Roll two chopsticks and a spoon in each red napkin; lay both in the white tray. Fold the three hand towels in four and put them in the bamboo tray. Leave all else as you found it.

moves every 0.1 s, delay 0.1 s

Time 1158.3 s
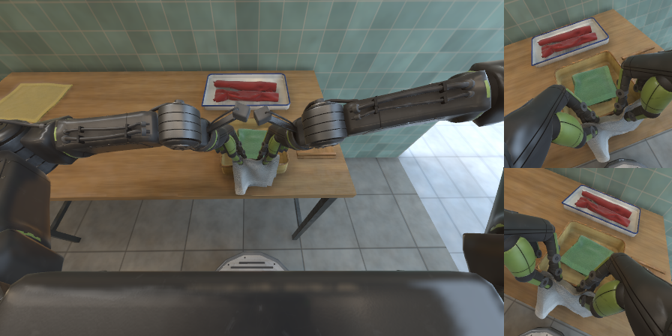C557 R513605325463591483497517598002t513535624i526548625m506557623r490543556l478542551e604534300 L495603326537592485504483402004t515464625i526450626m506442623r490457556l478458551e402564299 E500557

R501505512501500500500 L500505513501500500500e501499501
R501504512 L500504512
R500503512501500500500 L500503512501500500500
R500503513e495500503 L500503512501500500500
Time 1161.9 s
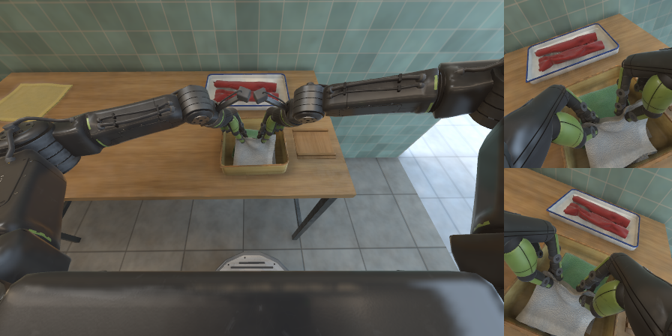C557 R513612351463592486498514599002t513535624i526548625m506557623r490543556l478542551e598538305 L496611352537592488502486401004t515464625i526450626m506442623r490457556l478458551e407567302 E500557

R501500504 L499500505
R501500504 L500500505501501500500
R500500504 L500501504
R500500504 L499501504
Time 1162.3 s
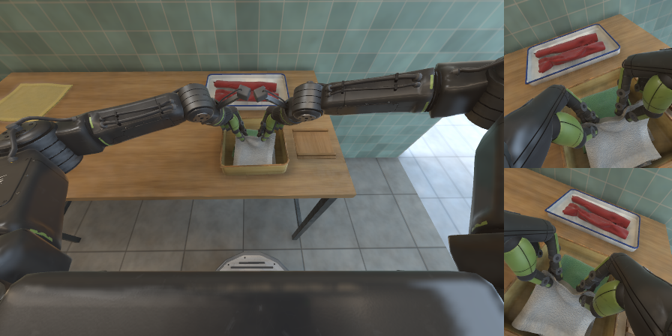C557 R513613353463592486498514599003t513535624i526548625m506557623r490543556l478542551e597539305 L496611354537592488502486401004t515464625i526450626m506442623r490457556l478458551e407567302 E500557

R500500504 L499501505
R501500504 L499500505
R501501504500501500500 L500500504
R501501504 L500500504
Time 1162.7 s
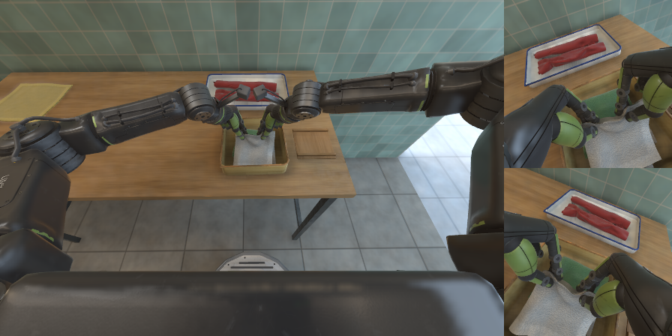C557 R513614355463592486498514599003t513535624i526548625m506557623r490543556l478542551e596540306 L496612357537592488501487401004t515464625i526450626m506442623r490457556l478458551e408567303 E500557

R501500504 L500501505499501500500
R501500504 L500501505
R500501504499500500500 L499500505
R500501504e495497502 L499500504
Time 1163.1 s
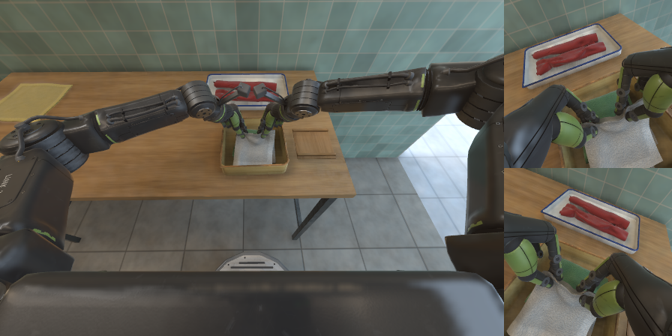C557 R514614357463592486499514599003t513535624i526548625m506557623r490543556l478542551e595540306 L496613359537592487501485401004t515464625i526450626m506442623r490457556l478458551e409567303 E500557

R500500504e495498502 L499500504499500500500e503496503
R501500504 L500500505
R501500504499501500500 L500500505
R501501504 L500501504500501500500
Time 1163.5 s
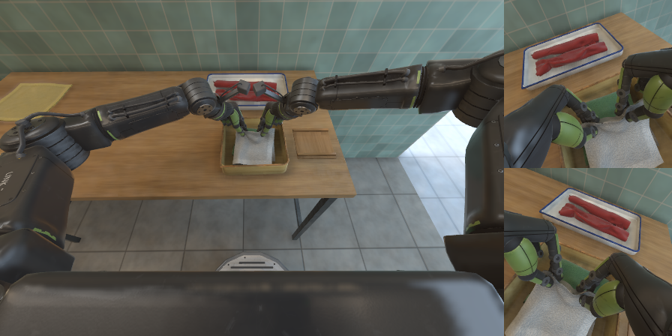C557 R514615360463592486499515599002t513535624i526548625m506557623r490543556l478542551e594540307 L496613362537592486501484401004t515464625i526450626m506442623r490457556l478458551e411566304 E500557

R501501504499500500500 L500501505499501500500
R500501504 L499501505
R500501504 L499501505
R501501504 L499501504
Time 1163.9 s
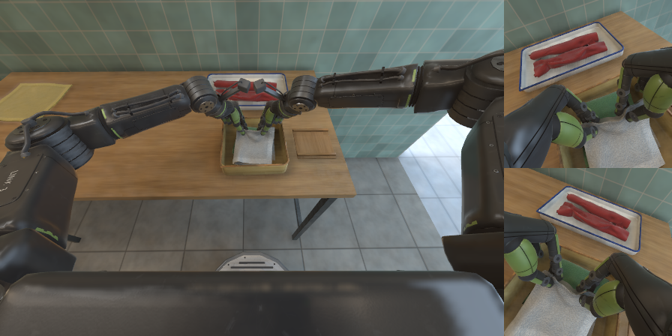C557 R514616362463591484499517599002t513535624i526548625m506557623r490543556l478542551e592540307 L496614364537591484500483401004t515464625i526450626m506442623r490457556l478458551e412567305 E500557

R501501504499500500500 L500501504
R501501504 L500501504
R501501504 L499501504
R500501504 L499501504
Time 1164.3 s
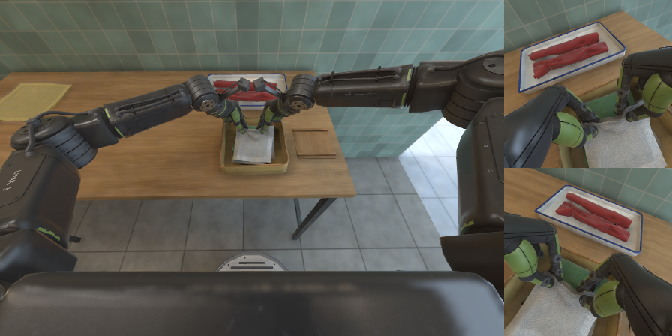C557 R514617364463591484499518598002t513535624i526548625m506557623r490543556l478542551e591541308 L496615366537591484500483401004t515464625i526450626m506442623r490457556l478458551e413567305 E500557

R500501504 L500501504
R501502503 L499502504
R501502503 L499502504
R500501504 L499502504
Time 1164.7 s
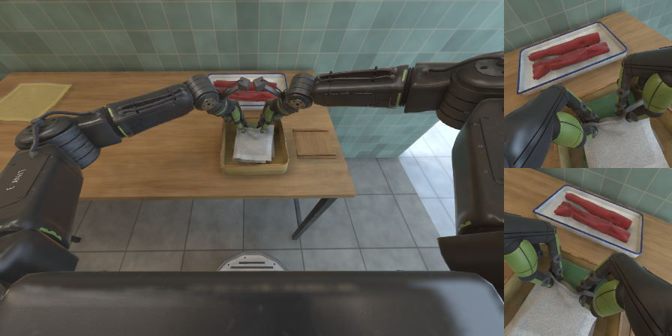C557 R514618366463591484499517598002t513535624i526548625m506557623r490543556l478542551e590542308 L496616368537591484500483401004t515464625i526450626m506442623r490457556l478458551e414568306 E500557

R500501504 L499501505500500501500
R501501504 L500501504
R501501503 L500501503
hold
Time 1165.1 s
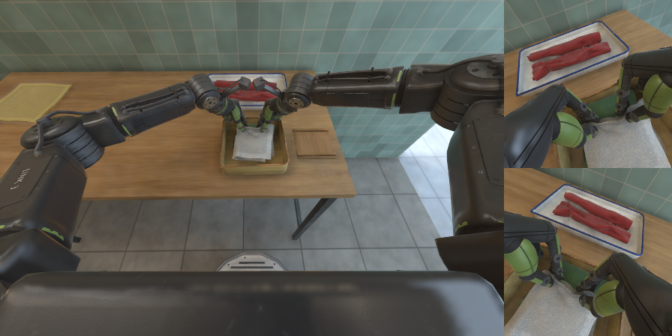C557 R514619369463591484499517598002t513535624i526548625m506557623r490543556l478542551e589544309 L496617371537592484500483401004t515464625i526450626m506442623r490457556l478458551e416568307 E500557

hold
hold
R501498498501501499500t504518494i495493497m500495499r500499501l500500501 L499498498t502481493i495509496m499502499r500500501l501501501
Rt503505498i498504500m500503500r500498504 L499498498500500499500t501494497i499497500m500496501r500502503l500500503
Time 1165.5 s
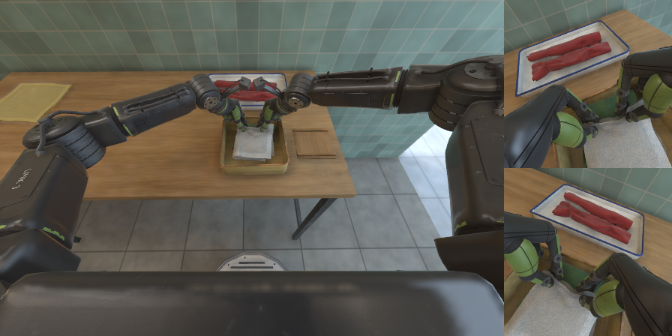C557 R514619369463591484500517599003t513535624i526548625m506557624r490543556l478542551e589544309 L496617371537592484500483401004t515464625i526450626m506442623r490457556l478458551e416568307 E500557

R500498499t503492500i499517501m500511501r500498508l501498505 L499498499501500499500t501508499i499484500m500490502r500502505l501502507
R500498499501500500500t502488500i500517500m500512501r500499505l501498507 L499498499t501513500i499483499m500489502r500502508l501502507
R500497499502500500500t501486500i499517498m500510501 L500498498501500500500t501515500i498483498m500492501
R500497498t500493500i499508499m500504500r500500502l500499504 Lt500507501i499493500r500500504l500501503
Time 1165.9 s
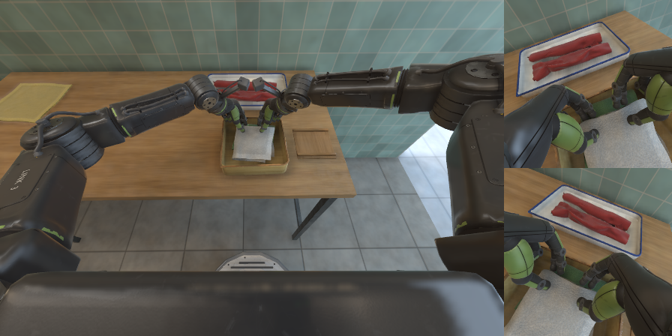C557 R514619369463592486501516599025t515527624i525566626m506568625r490541562l479539557e589543309 L496617371537592485500484401025t515473624i524434625m506432625r490460563l479460558e415568306 E500557

R500498498501500500500t500498500i499503500m500501500l500500502 L500498498501500500500t500502500
R500498499501500500500r500500502 L500498499502500500500
R500498499502500500500i500499500r500500502 L501498499i500501500r500500501
L501498498501500500500
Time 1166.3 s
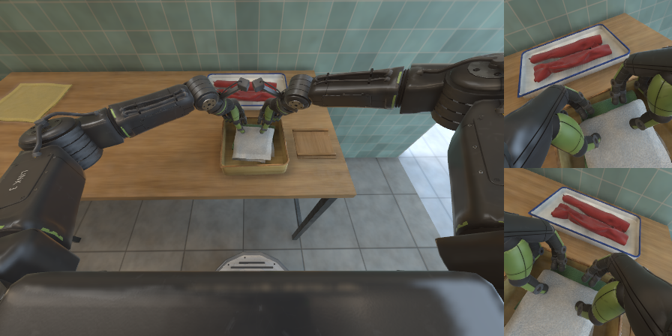C557 R514618369464592488501513599033t515523624i524571625m506571625r490541565l478539560e590543309 L496617371537592487500486401033t515477624i524429626m506429625r490460566l479461560e415568306 E500557

R500498499501500500500r500499501
R500498499501500500500 L500498499501500500500
hold
hold
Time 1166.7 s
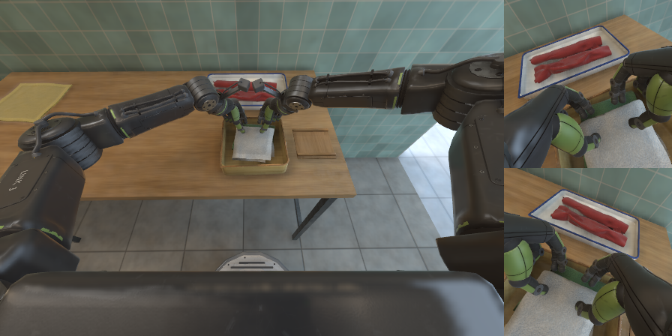C557 R514618369464592489501512599033t515523624i524570625m506571625r490540566l478539560e590543309 L496616371537592488500487401033t515477624i524429626m506429625r490460566l479461560e415568306 E500557

R500494498e499495500 L500494499
R500489498e500492499 L499489499
R500486498e500492499 L499485498501500501500
R501485497 L499485498
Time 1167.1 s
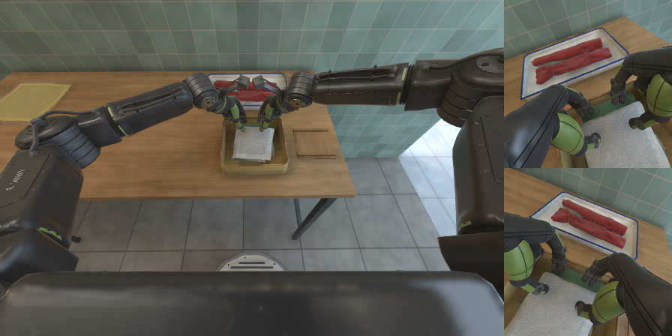C557 R514615369464592489501512599033t515523624i524570625m506571625r490540566l478539560e590540308 L495613370537592488500488401033t515477624i524429626m506429625r490460566l479461560e414567306 E500557

R501483497501499500500 L499483498
R502485496 L498484496501500501500
R503485495501500499500 L497484495
R503485493 L496485494501500501500
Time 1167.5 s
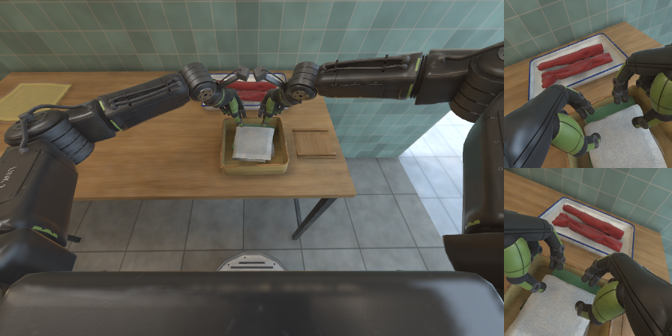C557 R515609368464593489500511599033t515523624i524570625m506571625r490540566l478539560e592538307 L495607370536593490500489401033t515477624i524429626m506429625r490460566l479461560e413564306 E500557

R503485492501500499500 L496486493501501502500e495490499
R504486492502500498500 L496486492502501502500
R505488492502500498500 L496487492
R505490492501500498500 L496490492501500501500
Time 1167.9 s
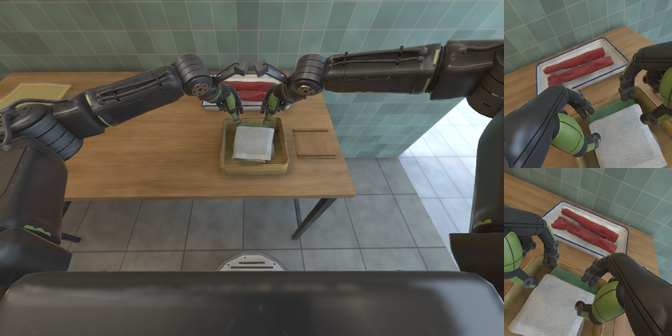C557 R517603365466594492500509600033t515523624i524570625m506571625r490540566l478539560e595533305 L492601367534594492500491400033t515477624i524429626m506429625r490460566l479461560e410560305 E500557

R502494495 L497494495
R500497498 L499497498
hold
hold
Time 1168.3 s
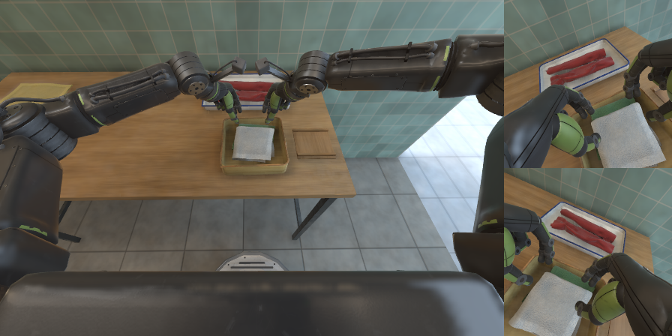C557 R517601364467594492500509600033t515523624i524570625m506571625r490540566l478539560e595532304 L492600366533594492500492400033t515477624i524429626m506429625r490460566l479461560e409559305 E500557

hold
hold
hold
L501499499
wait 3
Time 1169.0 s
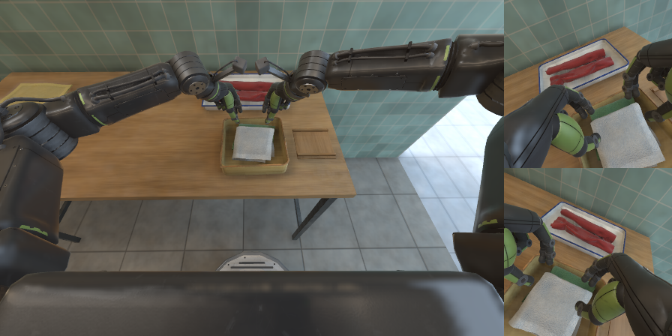C557 R517601364467594492500509600033t515523624i524570625m506571625r490540566l478539560e595532304 L492600366533594492500492400033t515477624i524429626m506429625r490460566l479461560e409559305 E500557

R499498502501500499500t500493500i500507500m500507500 L493498501500500502500t500507500i500493499m500493500
R498497505501500497500 L486497504501500504500i500493499
R497497506501500496500 L482497507501501504500i500494500
R496498506501500496500e487495505 L481498508501501504500
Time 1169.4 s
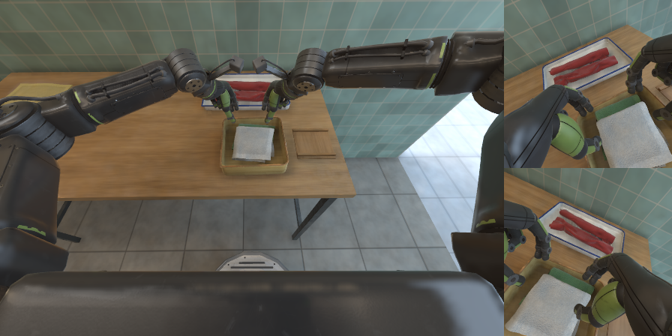C557 R517601365470595493501508600045t515517624i524577625m506577625r490540566l478539560e594532305 L488599367529595493500492400045t515483624i524423625m506423625r490460566l479461560e408559304 E500557

R496498508501500496500 L480498508501500504500
R495498508501500495500 L480498508501501505500
R495498508501500495500 L479498509501501505500
R494498509502500495500 L479499510501501505500
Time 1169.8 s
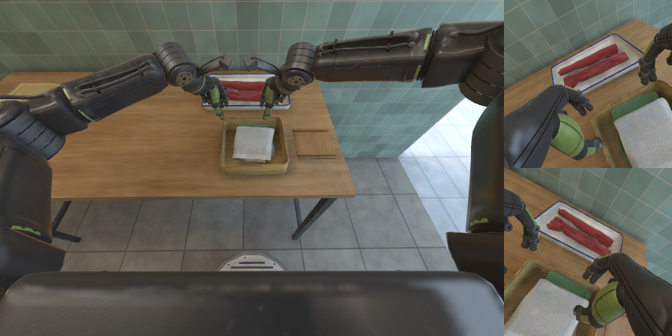C557 R515601369477597494501507600046t515516624i524577625m506578625r490540566l478539560e588530307 L479599371523597493499493400047t515484624i524422625m506422625r490460566l479461560e406557303 E500557

R493499509502501495500 L478499511502501505500
R492500508502501495500 L479499511502501505500e497493499
R492500508502500495500 L479500510502501505500e497493499
R491500509502500495500 L480500510502501505500e498497499
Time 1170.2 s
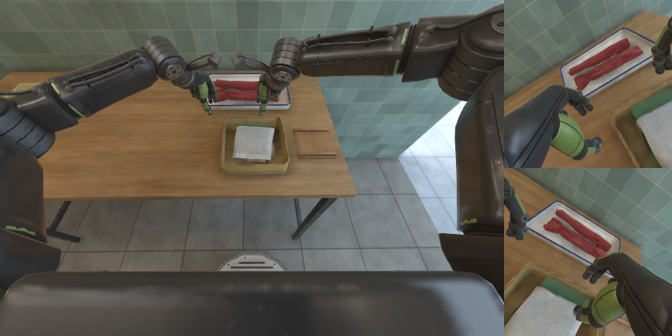C557 R512600374484599496502504600046t515516624i524577625m506578625r490540566l478539560e581529310 L469598377516599495498495400047t515484624i524422625m506422625r490460566l479461560e404555302 E500557

R489500509502501496500 L480500510502501505500e500501500
R489503508501502496500 L481501511502501505500e500500500
R489503508501501496500 L482502510502501505500
R488503507502501496500 L483502509502501505500
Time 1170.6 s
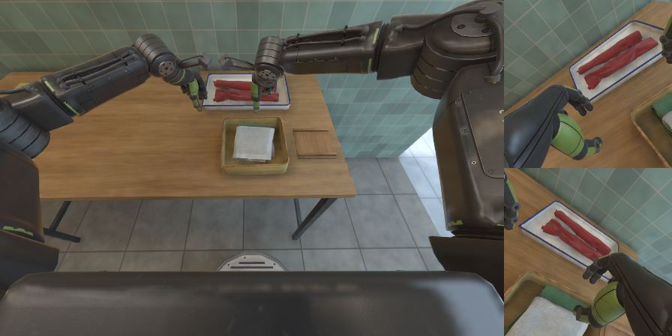C557 R508602378491600498504502600046t515516624i524577625m506578625r490540566l478539560e573530312 L460599382509600498496498400047t515484624i524422625m506422625r490460566l479461560e403554301 E500557

R489501507502501496500 L485500509502501504500
R491503505501501497500 L487501507501501503500
R495501503501501498500 L493501504501500502500
R499499500
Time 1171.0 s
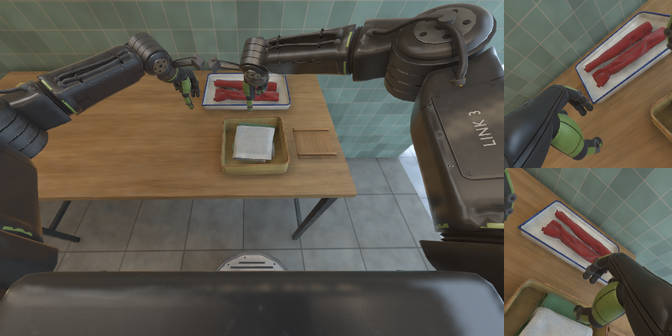C557 R503603382497600500505500600046t515516624i524577625m506578625r490540566l478539560e563532313 L453600386503600500495500400047t515484624i524422625m506422625r490460566l479461560e403554301 E500557

hold
hold
R501499499
Re498499500
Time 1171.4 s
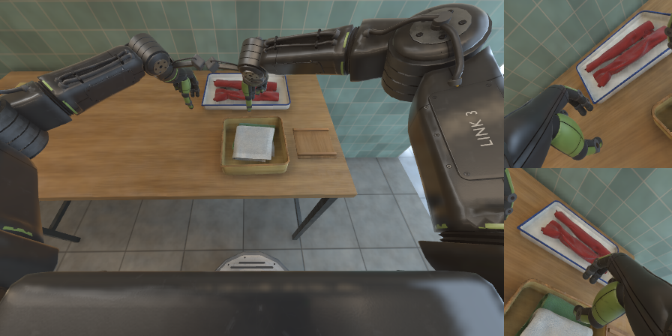C557 R503603382497600500505500600046t515516624i524577625m506578625r490540566l478539560e563532314 L453600386503600500495500400047t515484624i524422625m506422625r490460566l479461560e402554301 E500557

hold
hold
B500501500
B501504500
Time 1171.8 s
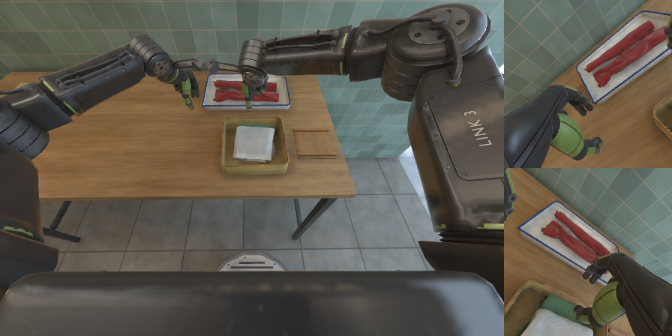C557 R503604382497600500505500600046t515516624i524577625m506578625r490540566l478539560e563532313 L453601386503600500495500400047t515484624i524422625m506422625r490460566l479461560e402554301 E500557

B502508500
B502512500
B503516500
B504521500
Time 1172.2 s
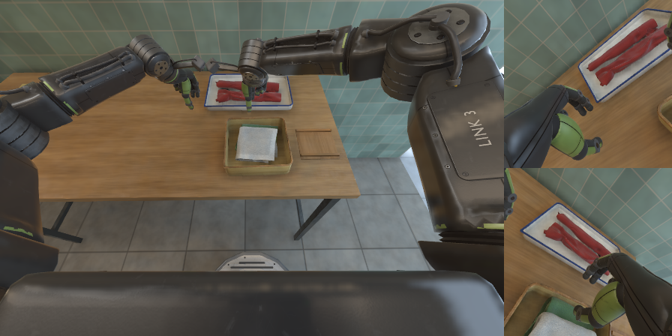C557 R503604382497600500505500600046t515516624i524577625m506578625r490540566l478539560e563532313 L453601386503600500495500400047t515484624i524422625m506422625r490460566l479461560e403554301 E500557

B504525501
B505528501
B506531500
B507535500
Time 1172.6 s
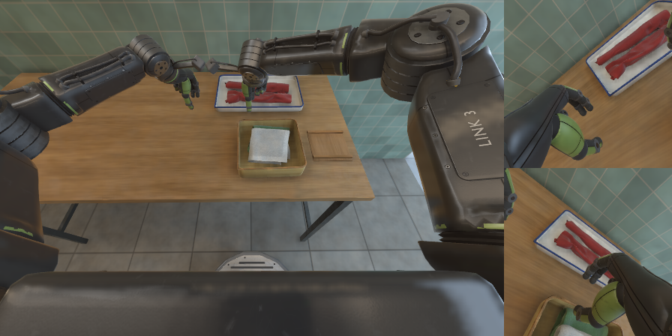C557 R503604382497600500505500600046t515516624i524577625m506578625r490540566l478539560e564532313 L453601386503600500495500400047t515484624i524422625m506422625r490460566l479461560e404554301 E500557

B507539501
B507542501
B508545500
B509548500
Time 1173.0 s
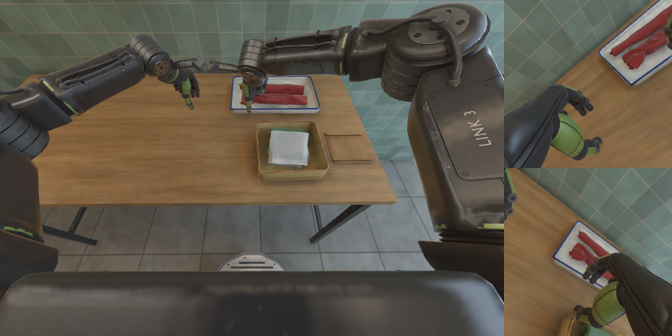C557 R503604382497600500505500600046t515516624i524577625m506578625r490540566l478539560e562532314 L453601386503600500495500400047t515484624i524422625m506422625r490460566l479461560e402554301 E500557

B509551501
B510554501
B510556501
B511557501
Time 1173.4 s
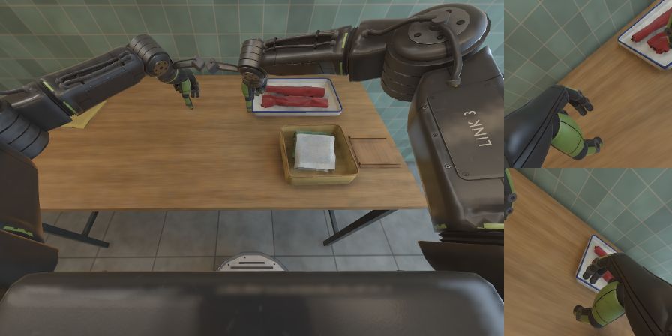C557 R503604382497600500505500600046t515516624i524577625m506578625r490540566l478539560e565532313 L453601386503600500495500400047t515484624i524422625m506422625r490460566l479461560e405554300 E500557

B511559501
B511561501
B511563501
B512564501
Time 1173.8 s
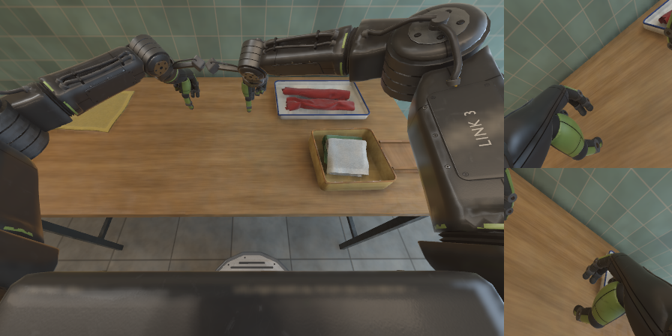C557 R503604382497600500505500600046t515516624i524577625m506578625r490540566l478539560e566532313 L453601386503600500495500400047t515484624i524422625m506422625r490460566l479461560e406554300 E500557

B512564500
B512565500
B512565501
B512565501
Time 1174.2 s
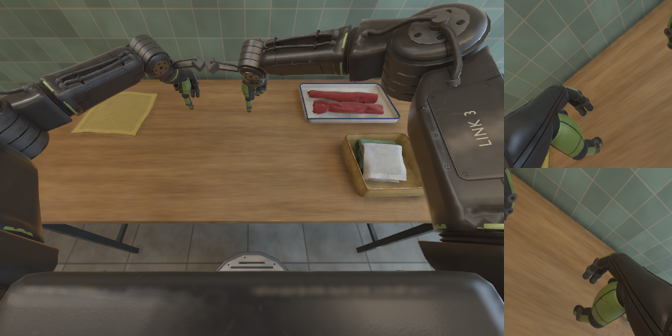C557 R503604382497600500505500600046t515516624i524577625m506578625r490540566l478539560e566532313 L453601386503600500495500400047t515484624i524422625m506422625r490460566l479461560e406554300 E500557

B512565501
B511565501
B511564501
B511562501
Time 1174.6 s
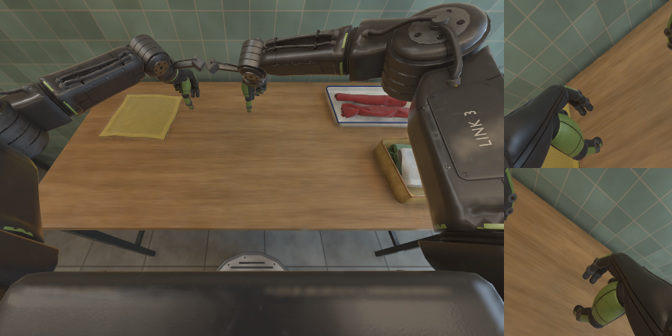C557 R503604382497600500505500600046t515516624i524577625m506578625r490540566l478539560e563532313 L453601386503600500495500400047t515484624i524422625m506422625r490460566l479461560e403554301 E500557

B512561501
B511560501
B511558500
B510556500
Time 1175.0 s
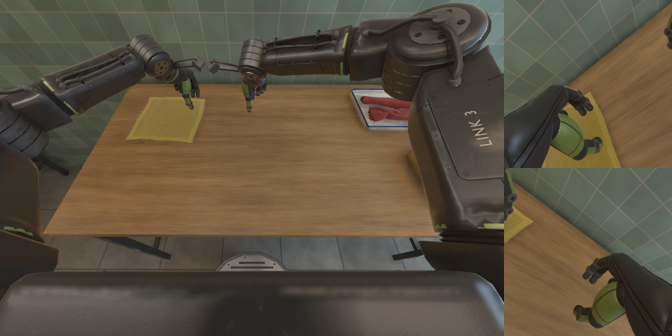C557 R503604382497600500505500600046t515516624i524577625m506578625r490540566l478539560e563532313 L454601386503600500495500400047t515484624i524422625m506422625r490460566l479461560e403554301 E500557

B510554501
B509552501
B509549501
B508546501
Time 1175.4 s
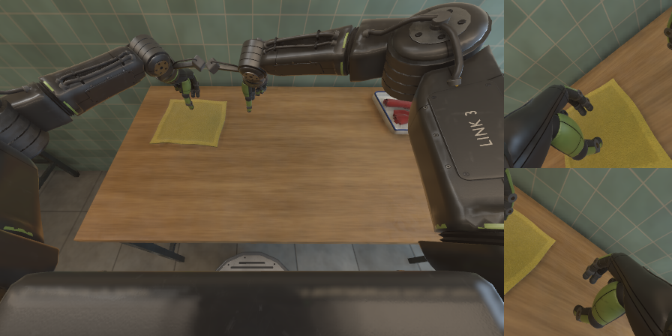C557 R503604382497600500505500600046t515516624i524577625m506578625r490540566l478539560e566532313 L454601386503600500495500400047t515484624i524422625m506422625r490460566l479461560e406554300 E500557

B508542501
B507539500
B507536500
B506533500
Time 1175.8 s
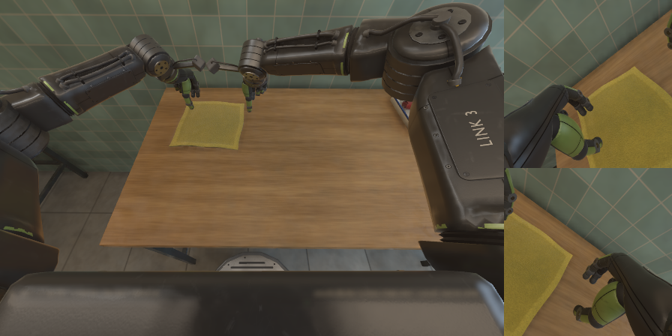C557 R503604382497600500505500600046t515516624i524577625m506578625r490540566l478539560e563532313 L454601386503600500495500400047t515484624i524422625m506422625r490460566l479461560e403554301 E500557

B505529500
B505525500
B504521501
B503517501
